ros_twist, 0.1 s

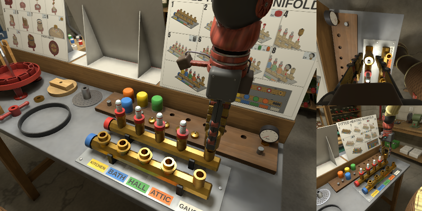R 438 -383 986, 0 0 -100, -99 17 0, 43. Base. Camera 86 -332 1322, 78 17 -60, 21 -98 -2

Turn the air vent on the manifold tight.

twist: {linear: {x: 0.000, y: 0.000, z: 0.000}, angular: {x: 0.00, y: 0.00, z: 2.17}}
gripper: {position: 0.043}
cmd_vel: {linear: {x: 0.000, y: 0.000}, angular: {z: 0.00}}
